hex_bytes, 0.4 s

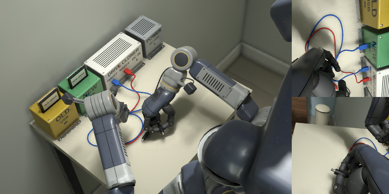R -36 1080 724, 11 94 -32, -94 0 -33, 1, tips 18 35 106, 18 57 108, 6 44 67, -10 42 60, -22 40 54. L -163 993 797, 20 30 93, 16 -95 28, 10, tips 18 -29 106, 18 -65 108, 6 -43 74, -10 -41 66, -22 -39 60. Base. Camera 1112, -6 78 62, 100 7 0

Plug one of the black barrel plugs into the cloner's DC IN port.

7F67F07E37DA8598A8FFF7F580F7F480B7EA7ED8008008008028017F9800800800800800800800800800E48800800800800800800800800800800800800800800800800800800
